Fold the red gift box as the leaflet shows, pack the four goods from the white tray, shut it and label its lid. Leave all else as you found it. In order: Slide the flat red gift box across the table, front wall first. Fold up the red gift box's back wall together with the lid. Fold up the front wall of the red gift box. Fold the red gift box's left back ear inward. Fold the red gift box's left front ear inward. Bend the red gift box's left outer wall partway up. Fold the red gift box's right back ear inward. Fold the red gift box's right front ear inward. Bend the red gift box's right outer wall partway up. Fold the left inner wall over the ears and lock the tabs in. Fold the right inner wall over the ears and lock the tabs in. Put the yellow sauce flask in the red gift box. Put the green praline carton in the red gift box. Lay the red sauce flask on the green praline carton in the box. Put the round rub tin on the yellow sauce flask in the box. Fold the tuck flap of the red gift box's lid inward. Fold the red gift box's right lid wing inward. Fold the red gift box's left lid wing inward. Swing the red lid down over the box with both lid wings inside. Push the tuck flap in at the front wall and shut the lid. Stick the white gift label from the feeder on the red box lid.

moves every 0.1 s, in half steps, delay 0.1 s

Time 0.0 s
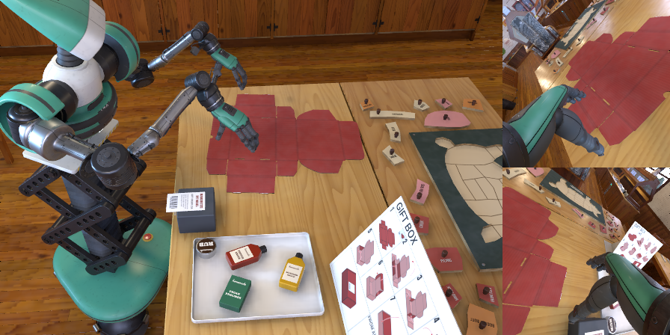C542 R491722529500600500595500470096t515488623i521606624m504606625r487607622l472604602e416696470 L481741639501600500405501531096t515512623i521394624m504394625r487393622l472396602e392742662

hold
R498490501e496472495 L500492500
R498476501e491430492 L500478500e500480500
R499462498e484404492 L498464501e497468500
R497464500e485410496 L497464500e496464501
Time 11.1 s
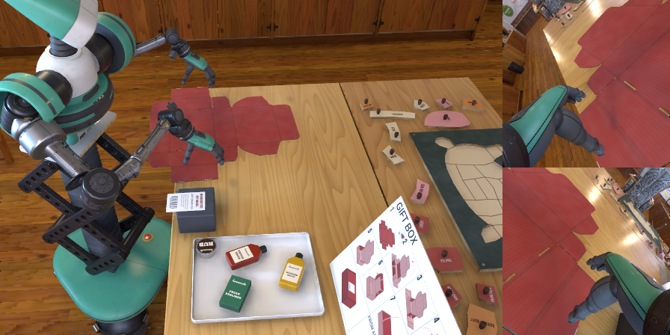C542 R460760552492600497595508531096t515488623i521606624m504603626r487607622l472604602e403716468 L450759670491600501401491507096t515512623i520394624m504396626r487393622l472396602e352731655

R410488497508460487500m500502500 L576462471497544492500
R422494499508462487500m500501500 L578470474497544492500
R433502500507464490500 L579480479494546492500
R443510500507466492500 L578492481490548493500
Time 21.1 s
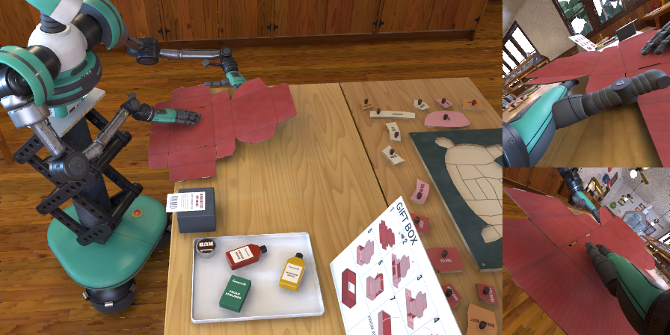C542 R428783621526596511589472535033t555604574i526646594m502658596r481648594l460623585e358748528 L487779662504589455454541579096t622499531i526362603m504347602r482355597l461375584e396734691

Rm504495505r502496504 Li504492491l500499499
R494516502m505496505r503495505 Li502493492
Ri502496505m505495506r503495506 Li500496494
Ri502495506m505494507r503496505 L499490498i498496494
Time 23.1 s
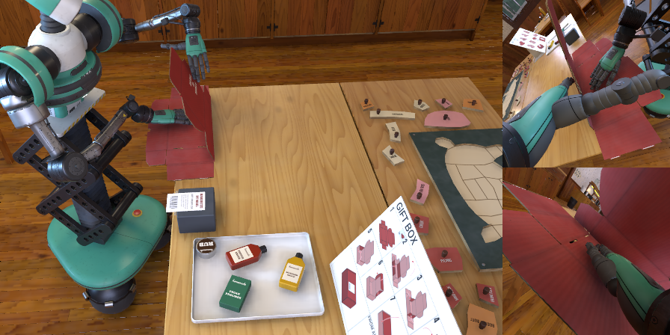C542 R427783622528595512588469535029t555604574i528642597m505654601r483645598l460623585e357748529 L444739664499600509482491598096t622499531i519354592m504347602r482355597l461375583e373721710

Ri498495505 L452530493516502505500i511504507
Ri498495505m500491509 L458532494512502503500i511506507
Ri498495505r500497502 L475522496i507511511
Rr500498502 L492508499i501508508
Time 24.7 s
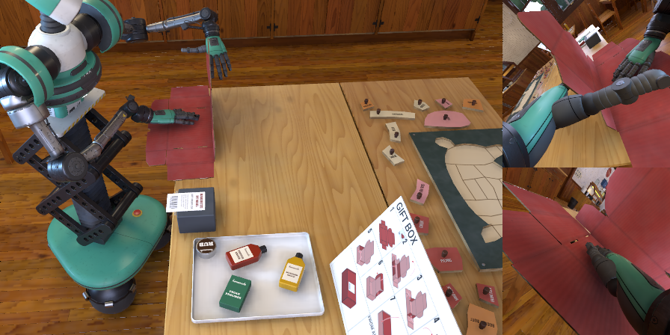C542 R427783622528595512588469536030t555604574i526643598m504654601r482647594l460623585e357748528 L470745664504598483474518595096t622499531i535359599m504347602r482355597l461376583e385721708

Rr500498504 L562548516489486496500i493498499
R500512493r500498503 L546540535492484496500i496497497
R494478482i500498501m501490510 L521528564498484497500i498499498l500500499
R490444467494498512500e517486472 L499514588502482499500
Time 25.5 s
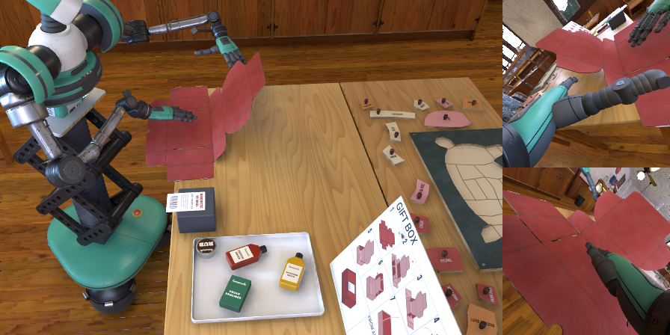C542 R426771609521597510587477543024t555604574i526639602m505647608r482645597l460623585e359744518 L477753689510598481454522586096t622499531i527357597m504347602r482355597l462376584e384722708

R511464412494482509500 L420490500503474500500l500500499
R511464412494482509500i500503496 L412486489501472502500
R511466412496482508500 L411488484501472502500l499498497
R514468412496482508500 L420490483501474502500
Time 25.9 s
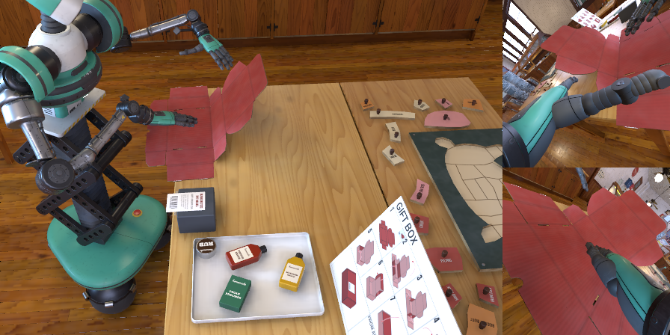C542 R428764590514599508582484555029t555604574i527642599m504653602r482645597l460623585e359733501 L461752689514598484438521576096t622499531i527357597m504347602r482355597l462378586e364728706

R515468414494484509500 L449494488500484500500
R515466414494484509500i500503496
R517466415496482508500
R516470421496484508500
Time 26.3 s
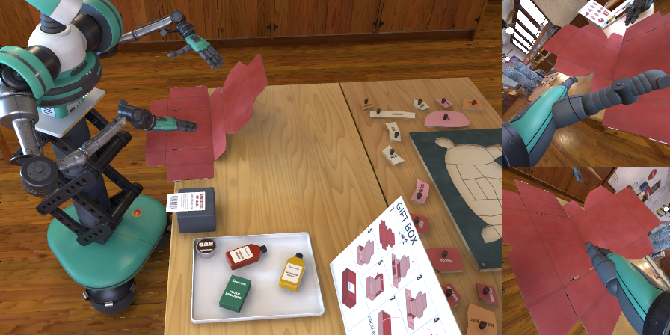C542 R431757571508599506575490566029t555604574i526642599m504653602r482645597l460623585e356720488 L452750687516598485431521569096t622499531i527357597m504347602r482355597l461376585e350731701

R510480450498490507500i500502498
R501492482 L499498498
R499498498500500500500i501502497
Ri501502497
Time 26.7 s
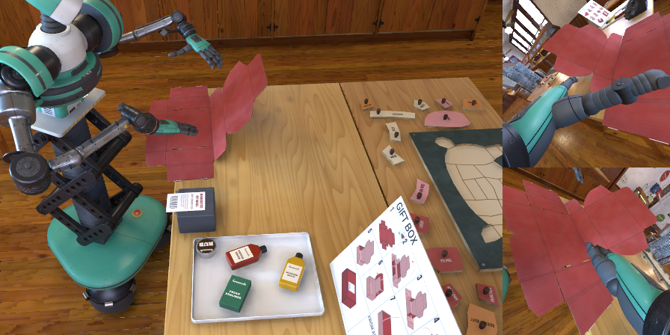C542 R432754563505600505571493570030t555604574i526644597m504653602r482645597l460623585e354714483 L452750687515598485431521569096t622499531i527357597m504347602r482355597l461376584e351731701

Ri500500499
Ri500499501 B499500501
B494500509
B485499524
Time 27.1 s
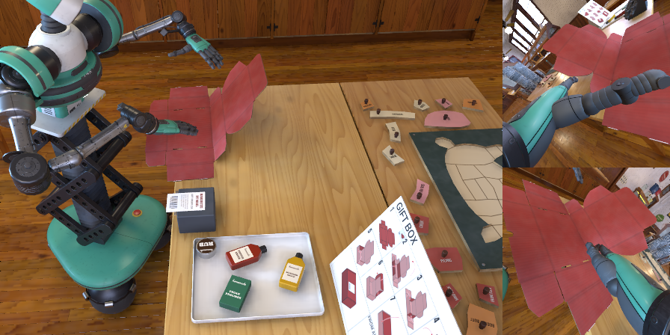C542 R432754563505600505571493570030t555604574i527644596m504653602r482645597l460623585e354714483 L451751688515598485431521569096t622499531i527357597m504347602r482355597l461376584e351731701

L497498502500500500500 B475498541
B466497555
B460496564
B457495570
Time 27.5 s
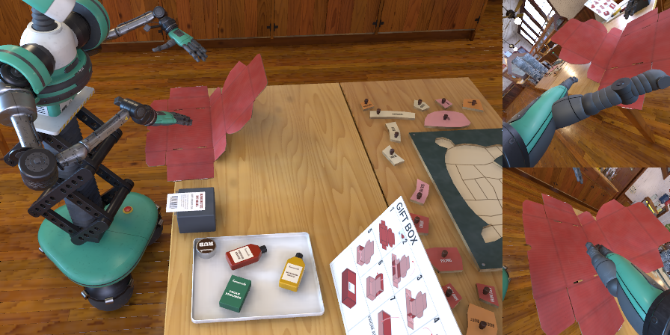C542 R424754581504600506559493580030t555604574i527644597m504653602r482645597l460623585e359714490 L423751707517598488421521558096t622499531i527357597m504347602r482355597l461376584e322731705

B457495570
B460496565
L500500497 B467497555
B475498541
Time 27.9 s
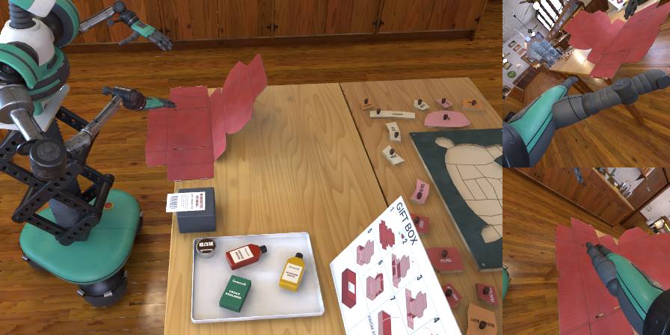C542 R409753601503600506543493590030t555604574i527644597m504653602r482645597l460623585e363714499 L384750724519598491412521542096t622499531i527357597m504347602r482355597l461376584e286731703

B485499525
hold
hold
hold
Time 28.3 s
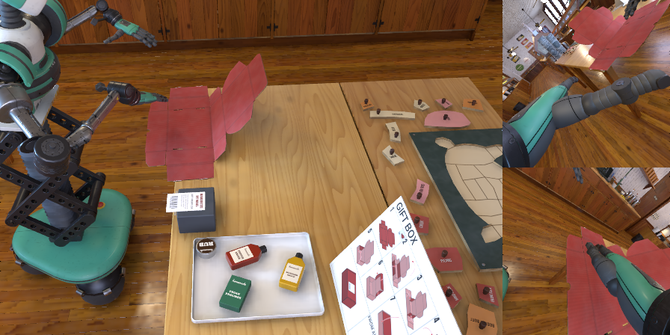C542 R405754605503600507539493592030t555604574i527644597m504653602r482645597l460623585e363714501 L376751727520598492410521538096t622499531i527357597m504347602r482355597l461376584e277731702

hold
hold
hold
Lt501491505
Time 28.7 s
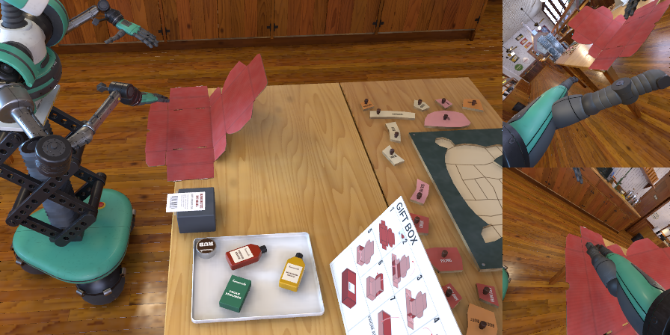C542 R405754605503600507539493592030t555604574i527644597m504653602r482645597l460623585e364714501 L376751727519598492410521538096t622499531i527357597m504347602r482355597l461376584e278731702

Lt499465518
Lt481433531
Lt451418534l499499499
Lt439434524l499501501
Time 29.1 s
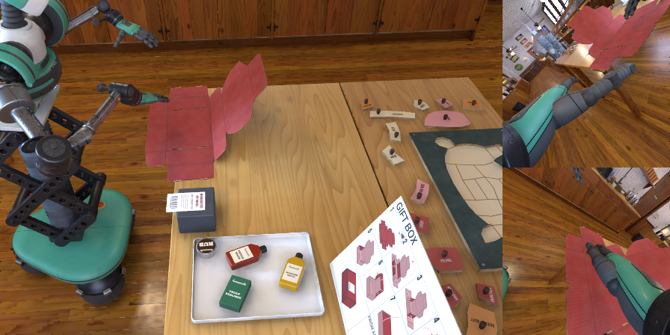C542 R406754605503600507539493592030t555604574i527644597m504653602r482645597l460623585e363714501 L376751727519598492410521538081t615448556i527357597m504347602r482355597l461375584e277731702

hold
Ll500502502
Lt489495501
Rl500501498 Lt494498501
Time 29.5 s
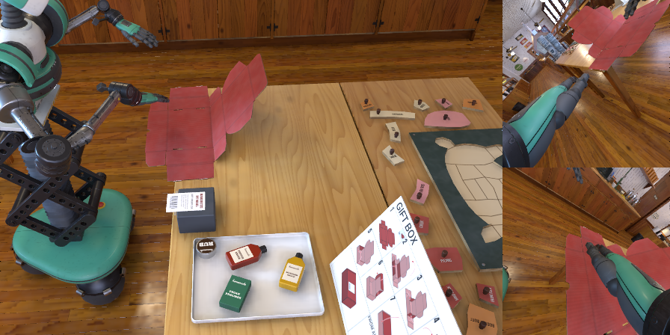C542 R405754605503600507539493592030t555604574i527644597m504653602r482645597l460623585e363714501 L376751727519598492410521538030t559397574i527357597m504347602r482355597l460377586e277731702

Rt507496502i499497504m500499501 Lt496499500
Rt522473517i497487514m500490509r501496504l500501499
Rt517444535i496477520m500476517r502487512l502497503
Rt487419545i496469521m500467518r504477518l506493508
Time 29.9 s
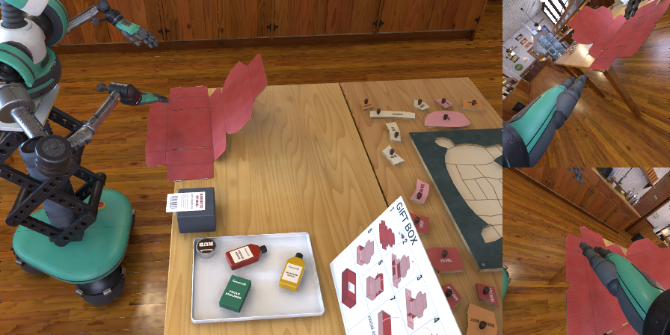C542 R405754605503600507539493592037t572588584i525635606m504646609r483642600l460623585e363714501 L376751727519598492410521538029t555396574i527357597m504347602r482355597l460378586e277731702

Rt442412532i497479513m500469513r504471518l509486514
Rt449441515i498486507m500480507l509485513
Rt465469499m500488502r501486505
Rt486488497l502496503
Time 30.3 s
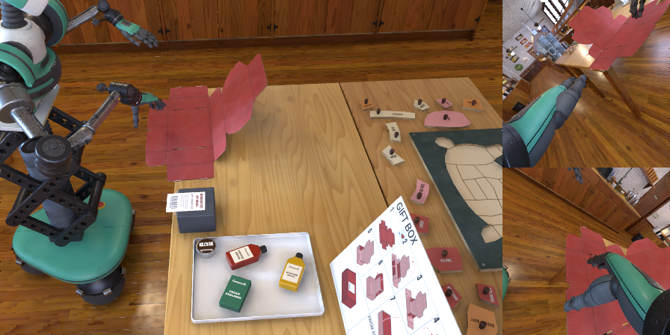C542 R405754605503600507539493592096t522493625i521607624m504609626r487610621l471605602e363714501 L376751727519598492410521538029t555396574i527357597m504347602r482355597l460378586e277731702

R503500500l501500501 L500500497
R535500506498492497500 L506514465498502497500
R575498517495482494500 L515530426497504492500
R601498522493476490500 L520540403496504491500
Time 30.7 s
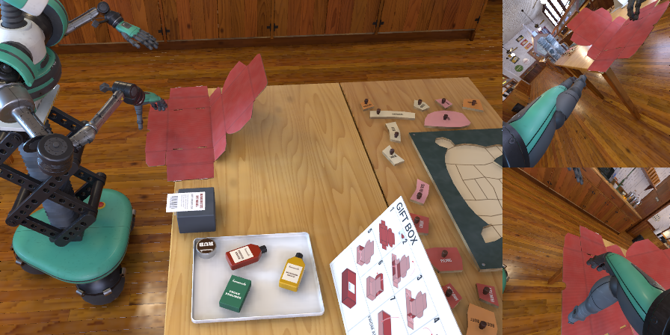C542 R410754606504600506535493593096t515487623i521606624m504606625r487607621l472604602e365714502 L377753722521597491411523539029t555396574i527357597m504347602r482355597l460378586e277732700

R607498523494474489500l500499501 L522542396496504491500
R607498523494474489500l500500501 L519540396496504491500
R604498522494474489500 L518538397494506489500
R583514521496480491500 L515538396494506489500
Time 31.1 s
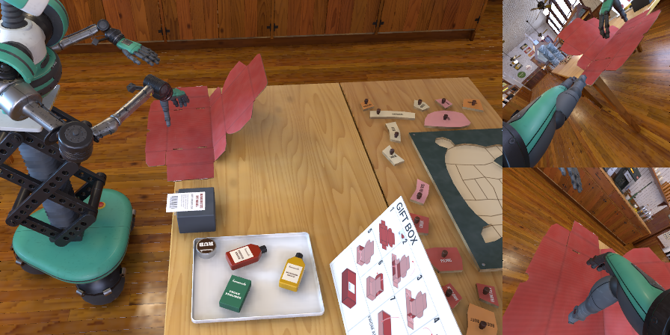C542 R433753610510599502516496599096t515487623i521606624m504606625r487607621l472604603e376713516 L381761701526596487413529541029t555396574i527357597m504347602r482355597l460378586e273737689

R558534517497486492500 L511536394494504489500
R530556513 L507530392496504491500e475500454
R510568510 L503526390496506491500e470488473
R499566506499500498500 L496524391494506489500e467480482
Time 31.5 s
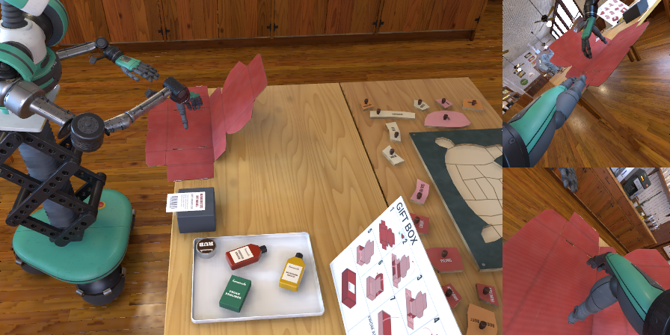C542 R444762614513599501508498600096t515487623i521606624m504606625r487607621l472602603e381713528 L384769678532593483417536542029t555396574i527357597m504347602r482355597l460378586e269739678

R498552504 L490522390494504489500e466476485
R498528501 L488520390494504489500e470476487
R499516498 L486518391496506491500e477480490
Rt500502501 L486520391495504494500e483488488
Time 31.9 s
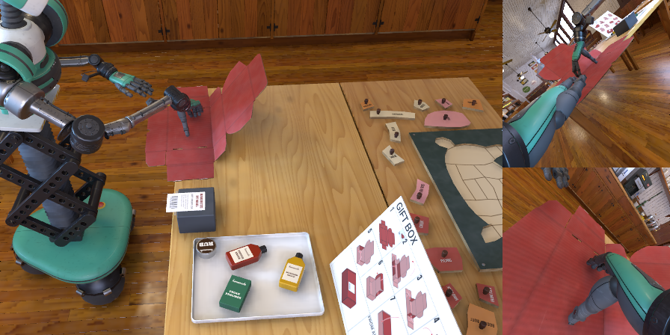C542 R443769615515599502507497600096t515486622i521606624m504605625r487607621l472602603e380717530 L381774652539590479422544544029t555396574i527357597m504347602r482355597l460378586e262733674

Rm500502501 L487524392496502495500e490494483
L489534396498502497500e498502484
Rt501503501 L490544400e506508488
R499516498m500503501 L494564422e518518497
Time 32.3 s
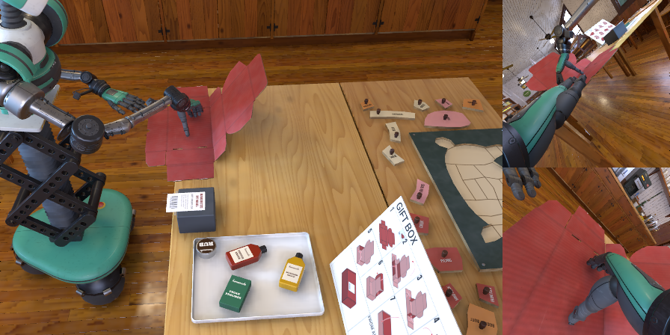C542 R444769615515599502507497600096t515487623i521606624m504605625r487607621l472602603e379717530 L378780632541588477424547545029t555396574i527357597m504347602r482355597l460377586e260733671

Rt501503501 L505580449e529528506
Rm500503501 L529566478e543536508
L553532498e552540509
Rt501504501 L552490506e538528504
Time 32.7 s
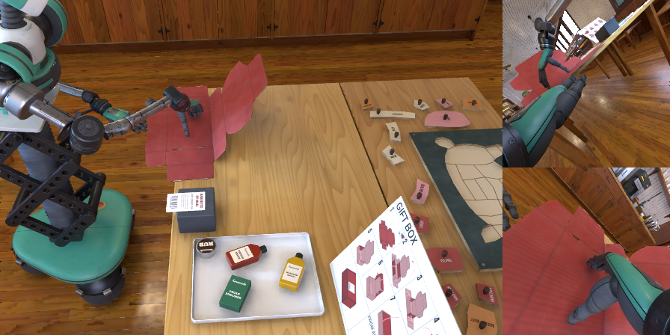C542 R443769615515599502507496600096t515487623i521606624m504605626r487607621l472603603e379717529 L383793623541588477424547545029t555396574i527357597m504347602r482355597l460378586e269740671

L532462506e518512504
Rm499504500 L519438506e505502504
L516426505501500502500e502502499
Rt502504502 L524420505503500508500e516512488
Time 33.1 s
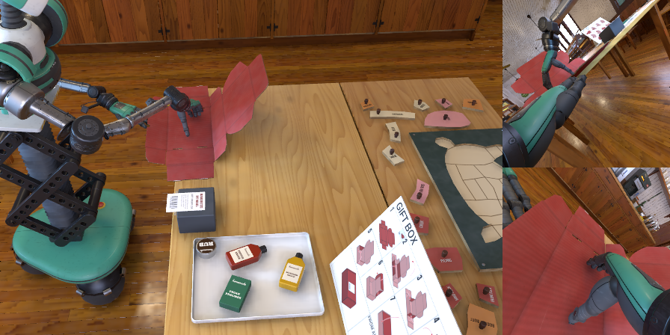C542 R444769615515599502507497600096t514487622i521606624m503606626r487607621l472603603e379717529 L387785623540589477424546545029t555396574i527357597m504348603r483358600l460378586e271742671

Rm500503500 L535420506507498512500e538524491
L548428507510494517500m500497497r499494494e571540495
Rt503505501m501503499 L558438504512490523500l499499498e600548497
Rt503505501 L563454501514486525500m499497496r498492491e623546498
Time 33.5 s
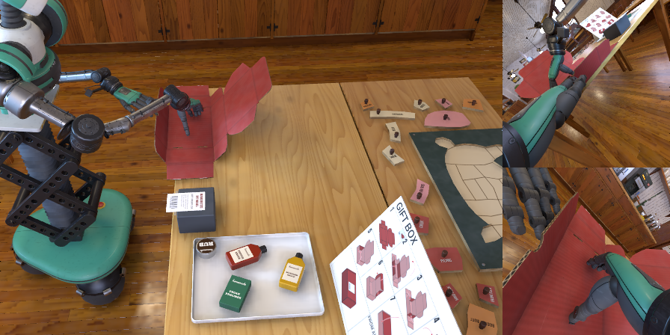C542 R444769615515599501508498600096t514488623i521607624m502609625r487607621l472603603e380717530 L395769625527595485416531545029t555396574i527357597m505347602r484359603l460378585e285750669

Rm503500500 L565470497515484526500m499498497r497491489e633534501
Rt504504501m503498500 L554490495512482526500m500501500l500499500e615520504
Rt505504502i501499501m503497501 L541500495509484518500m500501501r497495494l500500501e586508505
Rt505504501 L524508495506488511500m500501502r497497495e548504504
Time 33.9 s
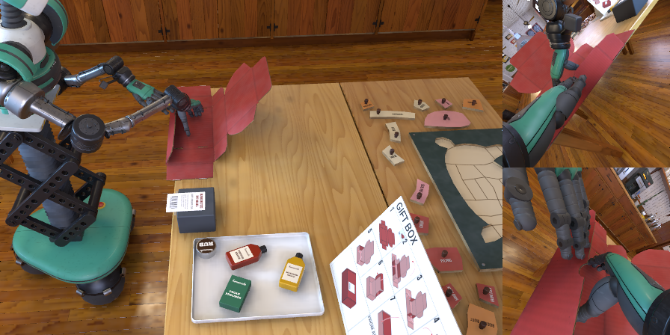C542 R444769615515599501508498600096t513488623i521607624m504610624r487607621l472603603e380717530 L405765624513599495408513536030t555396574i527357597m506346601r482351593l460376585e308754669

Rt505505501m502496501 Lm498500500r500501501
Rt506505501i501499500m502496501 Lm498501502r501501502
Rt506504501m501495502
Rm501494502 L501502502500500503500m498502502
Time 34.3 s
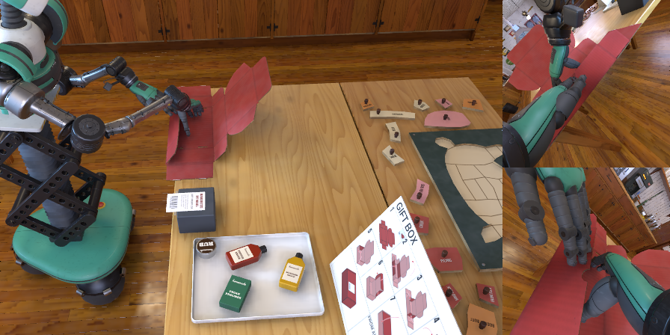C542 R444769615515599501508498600096t514489623i521605624m505610624r487607621l472603603e380717530 L406766624511599496407512534030t555396574i527357597m506346601r482353596l460377586e310755670

Lm497500500r500501500
Ri501502499m501494501 Lr500501501
Rm501493501 Lm497502502r500502502
Rt506503500i501503499
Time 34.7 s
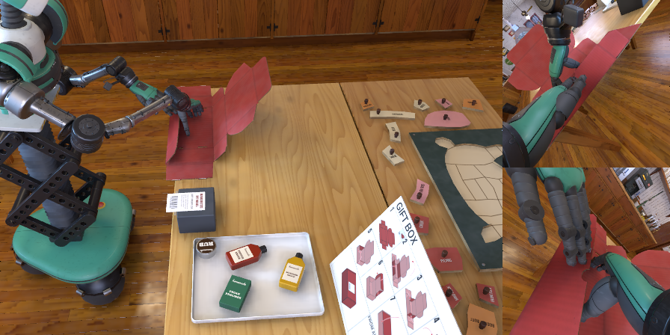C542 R444769615515599501507497600096t515489623i521603625m505608625r487607621l472603603e380717530 L406766624511599496407512535030t555396574i527357597m505345601r482354596l460377586e310755670

Rm500493501
Ri501504499 L497502502499502498500m497502502
Rt507502501 L475500506494510489500
Rt507503501 L450500510490518480500m497502502
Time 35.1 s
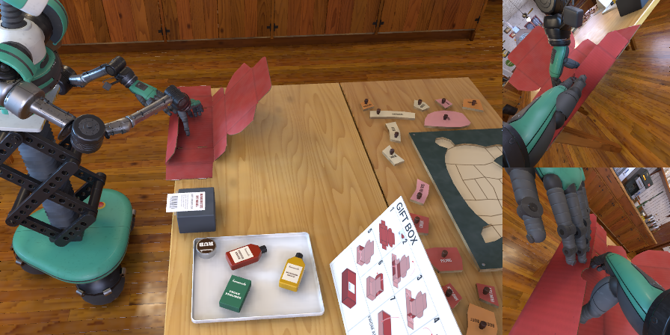C542 R444769615515599501507498600096t515489622i522606624m505607625r487607621l472603603e380717530 L405766624513599495408514536030t555396574i527357597m504346601r482355598l460377586e309755670

Rt508503501 L434512509488520474500m498502502
Rt505503501i499499501m500494502 L430526510485518474500m500500501
L433528527482512489500m502499499
L438524551478504504500
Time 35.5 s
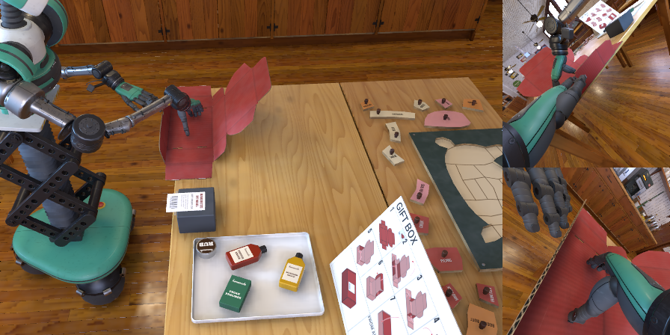C542 R444769615515599502507497600096t516488622i521606624m504606625r487607621l472603603e380717530 L391769627528594481418534545030t555396574i527357597m503346602r482356598l460377586e284744688

Rt505504501m500495501 L444514572478498517500
Rt504504501 L451508584480496523500m501501500
L463502590489494518500m501501500
L475502596502490509500m500496495e467422547
